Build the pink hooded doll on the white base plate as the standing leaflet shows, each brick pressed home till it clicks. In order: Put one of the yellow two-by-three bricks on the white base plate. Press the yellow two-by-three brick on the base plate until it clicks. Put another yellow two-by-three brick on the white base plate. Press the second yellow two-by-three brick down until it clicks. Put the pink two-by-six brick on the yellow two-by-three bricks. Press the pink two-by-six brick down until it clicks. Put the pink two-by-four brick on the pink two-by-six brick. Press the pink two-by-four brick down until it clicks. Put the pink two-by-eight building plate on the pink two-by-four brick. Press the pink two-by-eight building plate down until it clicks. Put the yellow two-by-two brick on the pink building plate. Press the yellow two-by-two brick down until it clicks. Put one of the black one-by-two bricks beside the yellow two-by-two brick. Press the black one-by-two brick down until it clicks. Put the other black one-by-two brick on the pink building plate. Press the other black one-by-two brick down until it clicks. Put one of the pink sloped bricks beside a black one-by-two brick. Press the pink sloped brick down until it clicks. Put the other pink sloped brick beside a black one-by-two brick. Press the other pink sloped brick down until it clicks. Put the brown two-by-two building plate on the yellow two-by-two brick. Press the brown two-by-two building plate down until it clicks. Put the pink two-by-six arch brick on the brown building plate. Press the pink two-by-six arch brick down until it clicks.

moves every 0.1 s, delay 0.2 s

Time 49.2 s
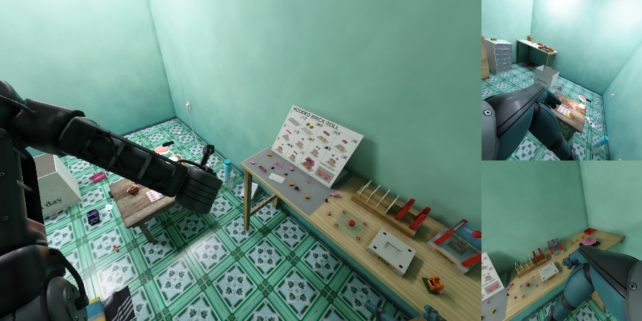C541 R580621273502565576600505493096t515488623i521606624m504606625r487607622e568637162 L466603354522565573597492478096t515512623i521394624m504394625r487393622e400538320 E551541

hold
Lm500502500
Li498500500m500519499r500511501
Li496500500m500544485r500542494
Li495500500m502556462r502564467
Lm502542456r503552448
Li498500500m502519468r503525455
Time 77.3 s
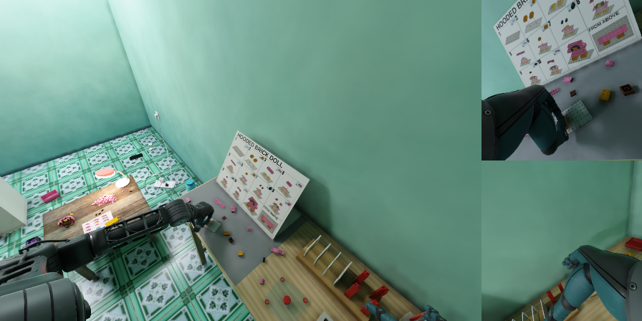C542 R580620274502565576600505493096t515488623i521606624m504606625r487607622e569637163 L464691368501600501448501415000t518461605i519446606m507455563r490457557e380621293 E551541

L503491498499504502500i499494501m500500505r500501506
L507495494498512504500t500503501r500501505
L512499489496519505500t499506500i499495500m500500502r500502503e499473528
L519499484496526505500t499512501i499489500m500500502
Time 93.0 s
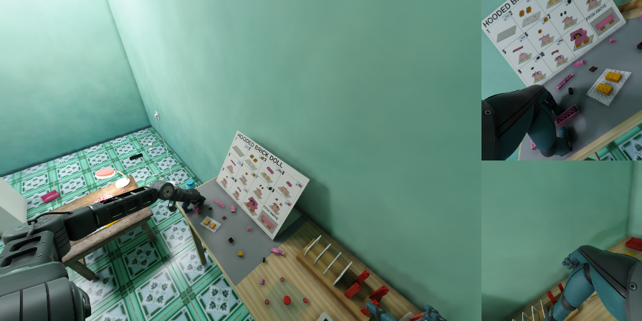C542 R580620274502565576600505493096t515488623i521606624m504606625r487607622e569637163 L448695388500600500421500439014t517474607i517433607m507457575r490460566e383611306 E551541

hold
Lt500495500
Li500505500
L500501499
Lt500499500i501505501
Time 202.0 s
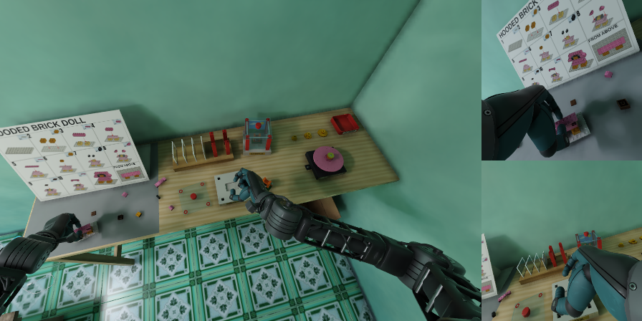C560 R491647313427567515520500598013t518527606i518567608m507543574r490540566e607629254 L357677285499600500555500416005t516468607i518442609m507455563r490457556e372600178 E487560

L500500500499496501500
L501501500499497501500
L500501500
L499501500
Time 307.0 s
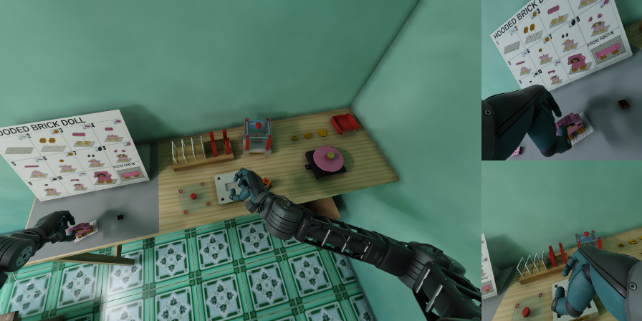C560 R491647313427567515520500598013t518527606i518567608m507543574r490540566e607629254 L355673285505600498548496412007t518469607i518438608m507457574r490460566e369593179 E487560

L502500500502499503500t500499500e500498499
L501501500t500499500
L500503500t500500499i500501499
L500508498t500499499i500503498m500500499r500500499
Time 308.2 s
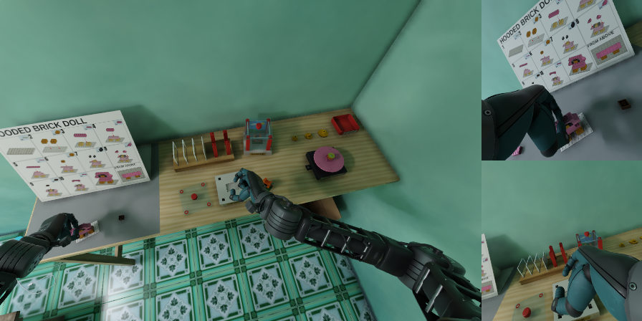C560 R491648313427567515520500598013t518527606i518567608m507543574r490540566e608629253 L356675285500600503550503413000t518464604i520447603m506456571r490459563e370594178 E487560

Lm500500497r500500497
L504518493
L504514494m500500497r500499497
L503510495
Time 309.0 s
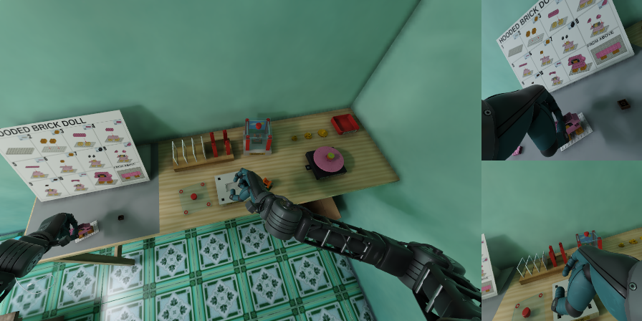C560 R491647313427567515520500598013t518527606i518567608m507543574r490540566e608629253 L356675285500600501550501413000t518463604i520450603m506456564r490458557e370594178 E487560

L499493501t500499500i499497502m500500502r500500502
L499492501t500503501i499493502m500501507r500501505
L500490500t499506502i498491502m500501507r500500507
L501485500t500505502i499492502r500501506
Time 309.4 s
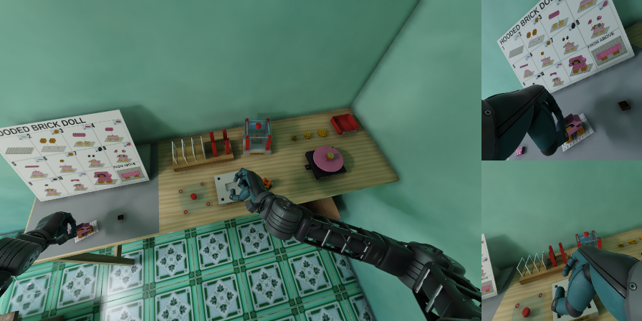C560 R491647313427567515520500598013t518527606i518567608m507543574r490540566e607629254 L356672285500600501550501413000t518462605i519446606m506456565r490458558e369592178 E487560

L503478502502498499500m500500502r500501505
L506472504505496497500t500506500i499494500m500500502
L511471507508493495500t499515500i498484499m500500502r500501502
L515473509510491493500t497518508i497475512m500500504e493461506
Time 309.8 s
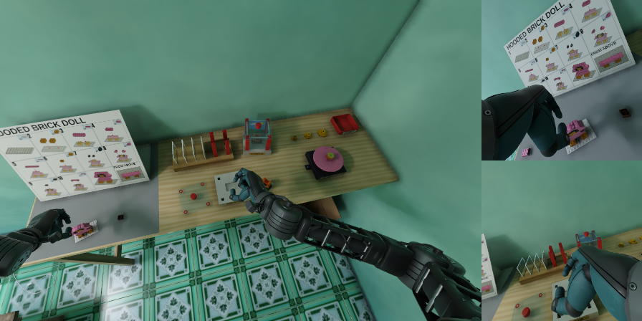C560 R491647313427567515520500598013t518527606i518567608m507543574r490540566e608629254 L357663286502600504552503415005t518467607i518438608m506456571r490459565e367583178 E487560

L519474511511491492500t498521515i498477516m500500503e493447516
L522471513513489490500t499516515i499486513e497452515
Re500499499 L525467515515487487500e500472505
L528467516517486485500t500504503
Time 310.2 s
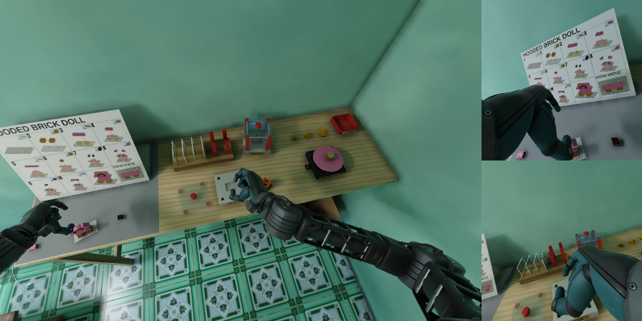C560 R491647313427567515520500598013t518527606i518567608m507543574r490540566e607629254 L366651292511597522564509424042t515491620i515411623m506457574r490460566e364564183 E487560

L529469516516486484500t499502501
L529470517516487483500
L527473517515488483500t500501500
L524479514513490485500
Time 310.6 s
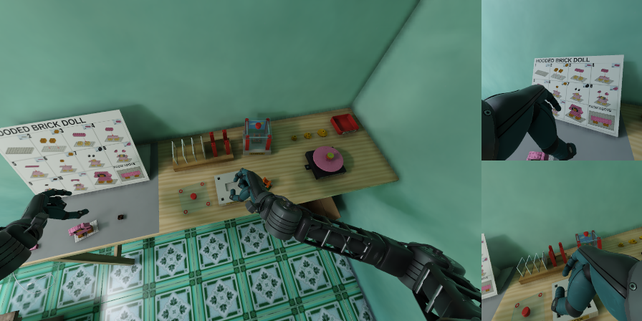C560 R491648313427567515520500598013t518527606i518567608m507543574r490540566e607629253 L378636300526584548580509441047t515495624i515411624m506456574r490460566e365563181 E487560

L521483512510492487500
L515488509508494490500
L510492506505496494500
L505497503502498497500
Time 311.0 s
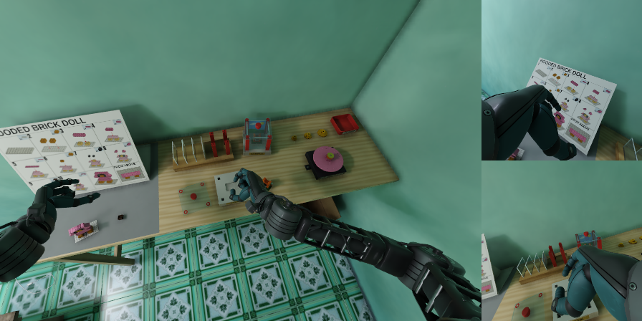C560 R491648313427567515520500598013t518527606i518567608m507543574r490540566e607629253 L388628306534569564588501453047t515496623i515411624m506456574r490460566e365571181 E487560

L501499501
hold
hold
hold
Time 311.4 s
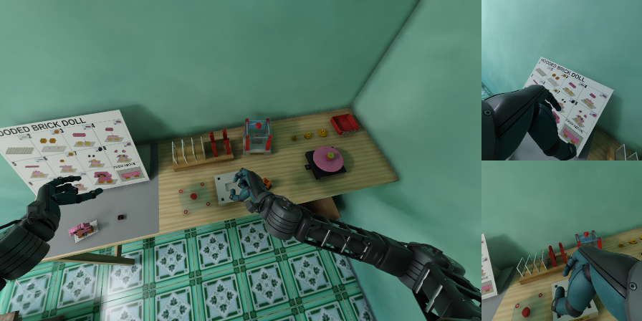C560 R491648313427567515520500598013t518527606i518567608m507543574r490540566e607629253 L389627306534567566589499454047t515496623i515411624m506456574r490460566e365573181 E487560

hold
hold
hold
hold
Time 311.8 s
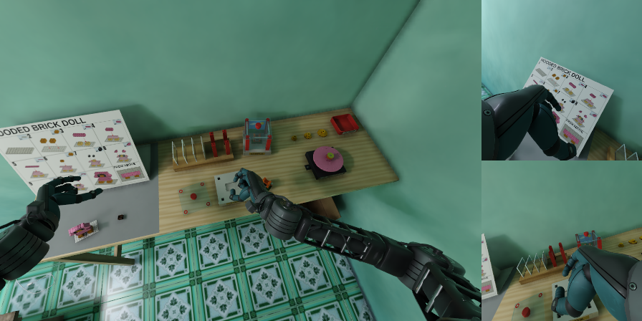C560 R491648313427567515520500598013t518527606i518567608m507543574r490540566e607629253 L389627306534567566589499454047t515496623i515411624m506456574r490460566e365573181 E487560

hold
hold
hold
hold
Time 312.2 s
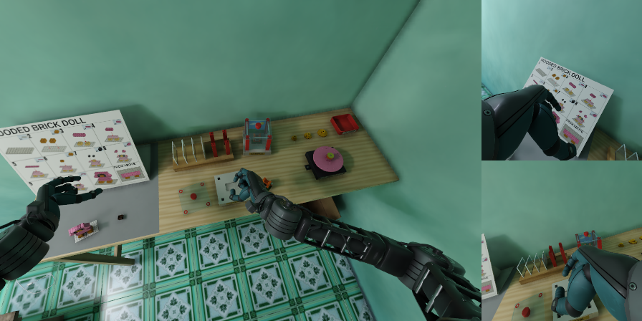C560 R491648313427567515520500598013t518527606i518567608m507543574r490540566e607629253 L389627306534567566589499454047t515496623i515411624m506456574r490460566e365573181 E487560

done
